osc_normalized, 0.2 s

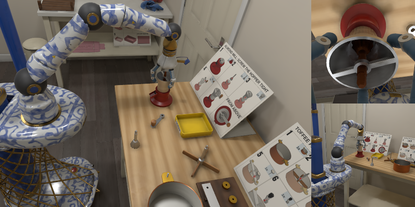R 580 227 131, 0 1 -100, -45 -89 -1, 81, tips 0 -51 147, 41 24 147, -41 23 147. Base. Camera 504 -674 788, 4 74 -67, 99 4 11

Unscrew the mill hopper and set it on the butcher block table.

[0.001, 0.000, -0.091, 0.000, 0.000, 0.000, 0.34, 0.000, 0.131, -0.018, -0.112, -0.066, -0.037, 0.112, -0.059, -0.037, 0.000, 0.000, 0.000]
